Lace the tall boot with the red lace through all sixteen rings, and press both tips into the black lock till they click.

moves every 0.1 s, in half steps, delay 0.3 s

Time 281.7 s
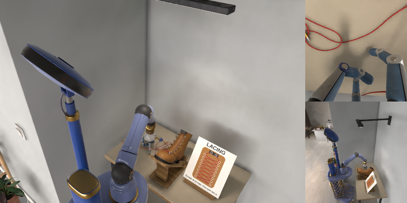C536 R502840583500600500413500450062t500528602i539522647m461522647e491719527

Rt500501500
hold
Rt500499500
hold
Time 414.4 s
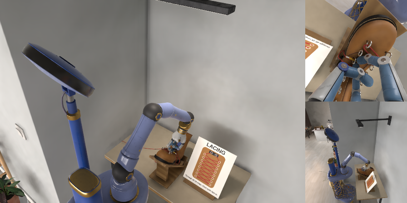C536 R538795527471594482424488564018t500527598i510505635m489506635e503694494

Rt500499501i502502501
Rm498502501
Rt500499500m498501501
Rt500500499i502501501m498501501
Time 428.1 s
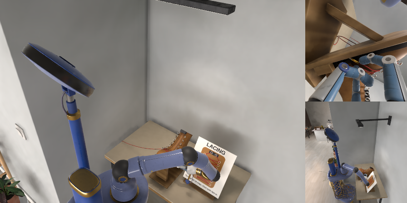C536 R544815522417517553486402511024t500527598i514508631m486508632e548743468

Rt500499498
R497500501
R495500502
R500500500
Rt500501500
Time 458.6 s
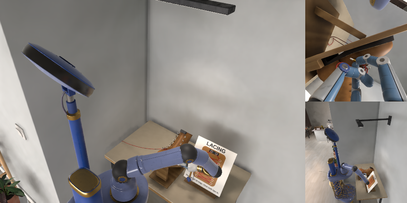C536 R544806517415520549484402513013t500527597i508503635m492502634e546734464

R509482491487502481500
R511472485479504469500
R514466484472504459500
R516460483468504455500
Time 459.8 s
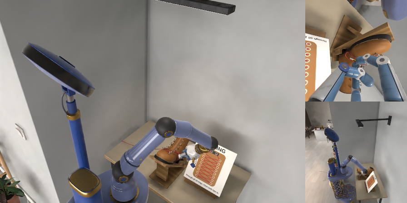C536 R551786509458586529433449553013t500527598i508503635m493502634e509689468

R516398479489502475500
R521392479493500481500
R521392479495500482500
R521392479495500482500
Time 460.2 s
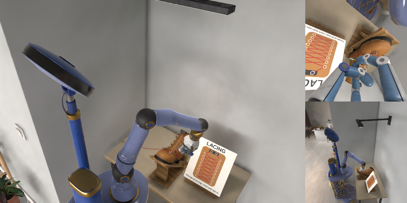C536 R554769504485598516424478561013t500527598i508503635m493502634e491681466

R521392479495500482500
R521392479496500480500
R521392479496500480500
R521392479495502482500
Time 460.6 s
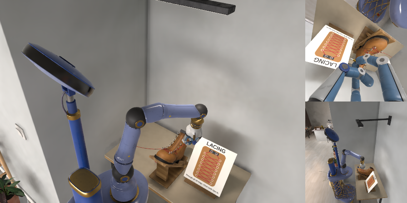C536 R559745499499599512422492562013t500527598i508503635m493502634e483679464

R522392481496502480500
R519392482497500477500
R514392482502500472500
R509392484505500465500
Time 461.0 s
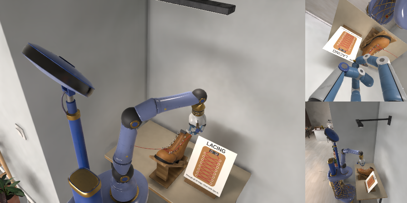C536 R563722494514599509422505563013t500527598i508503635m493502634e480678463

R508392486508500462500
R506388487509500460500
R508390486510500458500
R508390486508500458500
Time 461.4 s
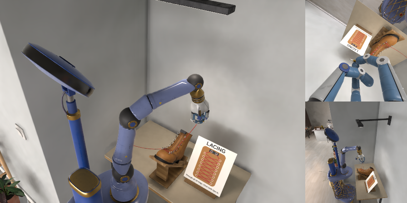C536 R566698491536593510426522563013t500527598i509503635m493503634e475678461

R506390487510500458500
R508390488510500458500
R508392486510500458500
R508392488511502457500
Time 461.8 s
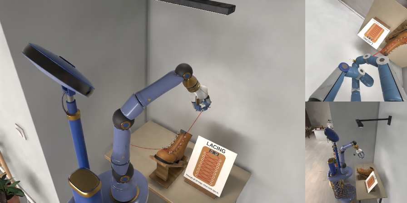C536 R568674488561577516435538565013t500527598i509503635m493503634e469677460

R504392491510502454500
R501392494511500452500
R501392494511500450500
R500390496513500447500
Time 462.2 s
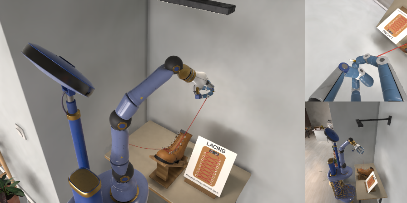C536 R570650485582554520449551569013t500527598i509503635m493503634e466677459

R499392497513500447500
R499392497511502446500
R499394497511502446500
R501394498513500447500
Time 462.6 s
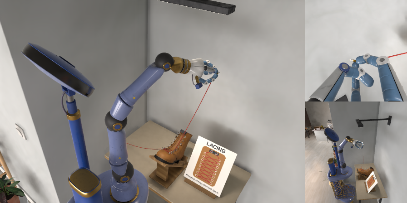C536 R569623484596515524472561575013t500527598i509503635m493503634e461677457

R501398498512500448500
R503420499510500458500
R502446501507500470500
R502472501
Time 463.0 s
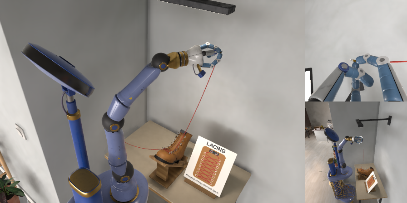C536 R568602483596482523493561579013t500527598i509503635m493503634e461677457

R502492501502500495500
hold
hold
hold
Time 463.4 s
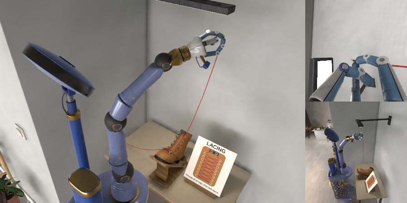C536 R568591483591465522503558581013t500527598i509503635m493503634e463677457

R503500499
hold
hold
hold
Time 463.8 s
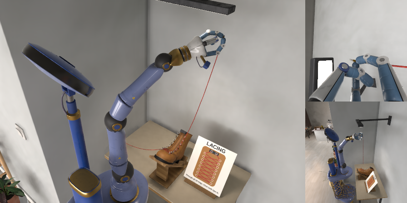C536 R568591483591464521503557582013t500527598i509503635m493503634e463677457

hold
hold
R494488493499502493500
R489476486498506484500
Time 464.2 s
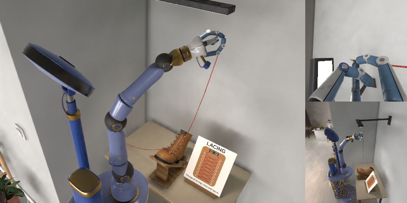C536 R568591483591464521503557582013t500527598i509503635m493503634e463677457

R486468483500506480500
R486466483500506480500
R487466481500508480500
R486466478500508480500
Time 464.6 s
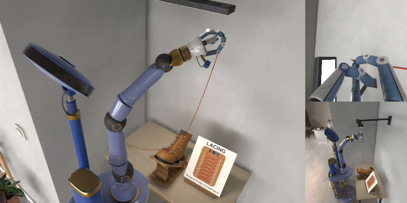C536 R567588481589458519510558581013t500527598i509503635m493503634e462677457

R487470481500506480500
R490474484500504485500
R495484491500502491500
hold
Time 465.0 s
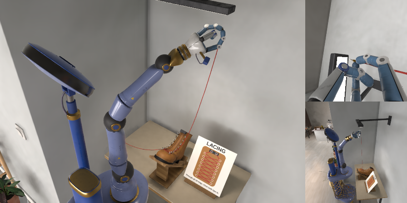C536 R563580477583446515522556580013t500527598i509503635m493503634e462677457

R499500497501502498500
R498500499
hold
hold
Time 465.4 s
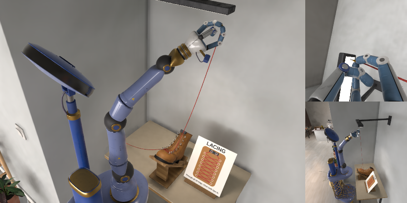C536 R562578475580441514526554580013t500527598i509503635m493503634e462677457

hold
hold
hold
hold
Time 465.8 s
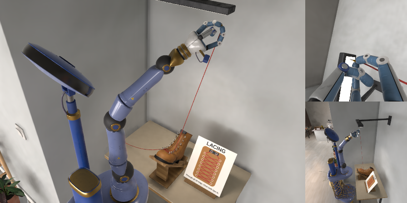C536 R562578475580441513527554580013t500527598i509503635m493503634e462677457

hold
hold
R501524503509498513500
R502552505518498528500
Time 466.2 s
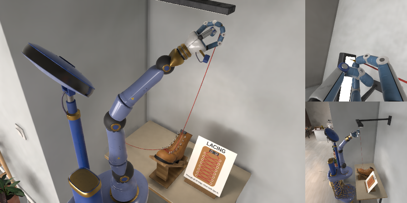C536 R562578475580441513527554580013t500527598i509503635m493503634e462677457

R498578510527496543500e454506534
R498594514533496552500e460506535
R502606516537496558500
R502606514536496560500
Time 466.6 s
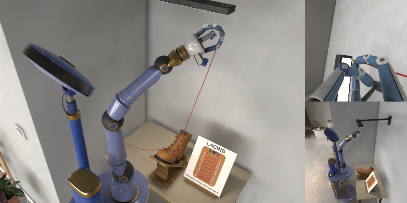C536 R563585476586451510519550585013t500527598i509503635m493503634e455678461

R503606512536496562500
R505606513538496563500
R505606513536496560500
R505608513536494560500
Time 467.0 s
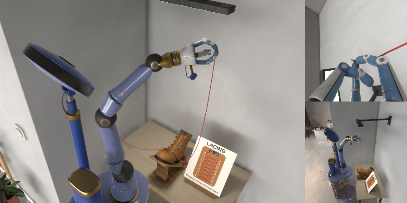C536 R563612479600493504497525597013t500527598i509503635m493503634e451679465

R505606513536494560500
R508608512536496560500
R506608511533504559500
R500608509529512557500
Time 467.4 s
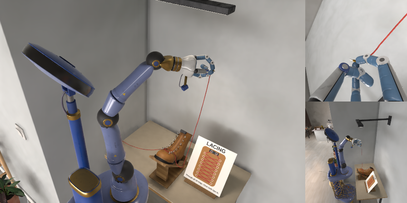C536 R564633482595528510490498599013t500527598i509503635m493503634e456678463

R499608508523522552500
R497610507517530549500
R497610507514534548500
R498610505513536550500
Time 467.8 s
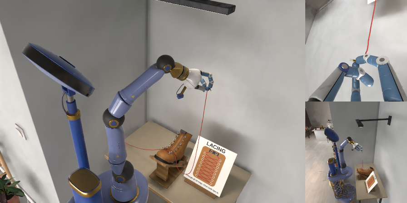C536 R564657485578561517501472596013t500527598i509503635m493503634e461678462

R498608505513534550500
R498612505513534550500
R498612505515536549500
R498610505514538546500
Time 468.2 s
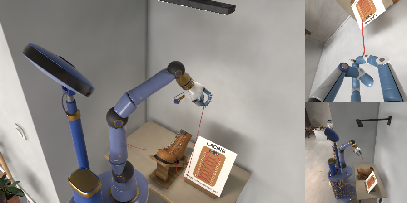C536 R563681486555583508536468588013t500527598i509503635m493503634e467677462

R496612505512546536500
R494612504508556526500
R491610505504564520500
R493610506503564517500t500500501i498500500
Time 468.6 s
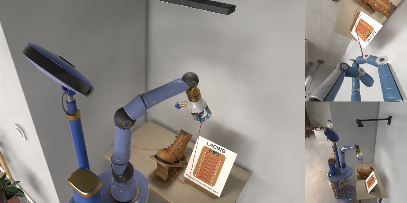C536 R562705487527596506568477570013t500527598i509503635m493503634e474678462

R495610506503564517500
R495610506503566517500t500501502
R494610508503566517500
R495610515503564517500e546508490
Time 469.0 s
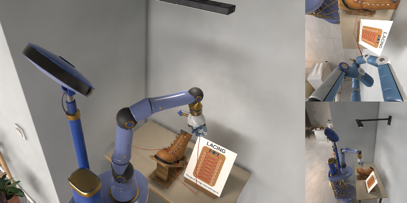C536 R560730488514599500594487531013t500527598i509503635m493503634e476678462

R496606529501558513500
R500600544497552507500t500499499
R500594559491546505500
R501584562490540502500
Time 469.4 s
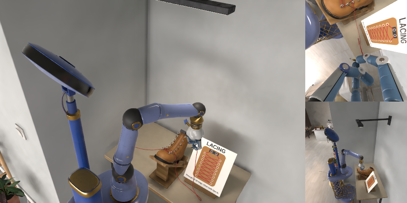C536 R559757491500600498598500479012t500528600i509503636m496502632e486680460

R501550538496524500500t500500499
Rt500501500
hold
Rt500501501
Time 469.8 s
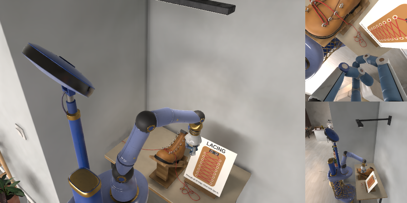C536 R559774502495600493588501453011t500527599i509503636m496502632e499684464

R502500501500500500500t500500501
Rt500499499
R500498500t500499499
R500500500
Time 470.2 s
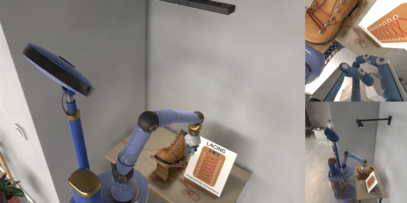C536 R559773502496600494588501453012t500528600i509503636m496502632e498684464

Rt500499499
Rt500500499
Rt500501500
Rt500501501
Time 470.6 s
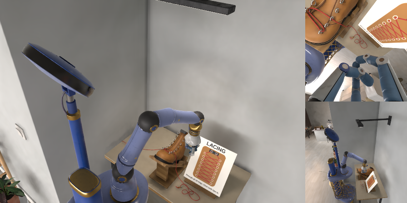C536 R559773502496600494588501453012t500527598i509503636m496502632e498684464

hold
Rt500500502
Rt500500501
Rt500499499
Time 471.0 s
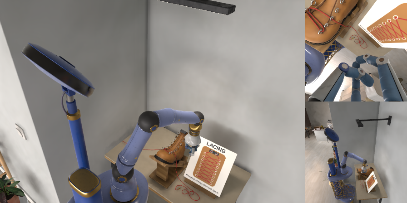C536 R559773502496600494588501453012t500528598i509503636m496502632e498684464

Rt500499499
Rt500499499
Rt500500499
hold
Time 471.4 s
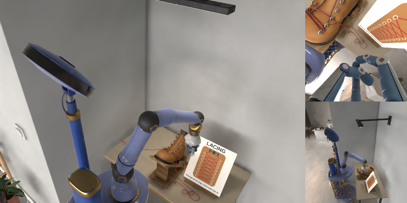C536 R559773502496600494588501453012t500527599i509503636m496502632e498684464

hold
Rt500500501
hold
Rt500501502
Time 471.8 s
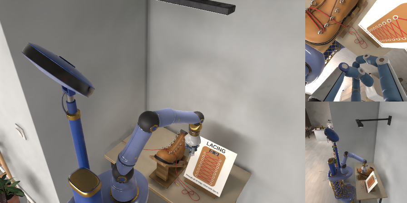C536 R559773502496600494588501453011t500527598i509503636m496502632e498684464

hold
Rt500500498
Rt500499499
hold
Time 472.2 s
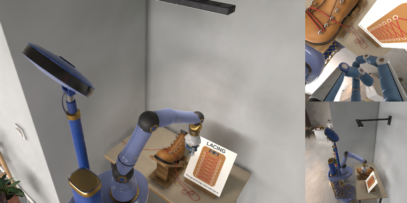C536 R559773502496600494588501453012t500527599i509503636m496502632e498684464

Rt500499499
Rt500500499
Rt500501500
hold
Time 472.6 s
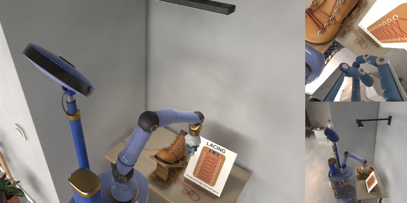C536 R559773502496600494588501453011t500527598i509503636m496502632e498684464

Rt500501502
Rt500500502
hold
Rt500499499
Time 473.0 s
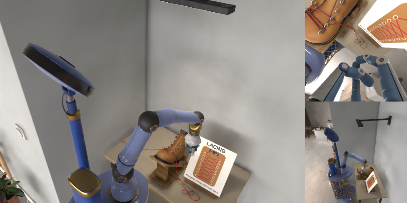C536 R559773502496600494588501453012t500528598i509503636m496502632e498684464

hold
hold
Rt500500499
hold
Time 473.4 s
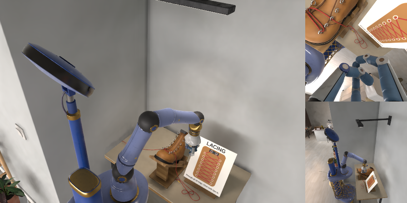C536 R559773502496600494588501453012t500527599i509503636m496502632e498684464

hold
Rt500500501
hold
Rt500501502
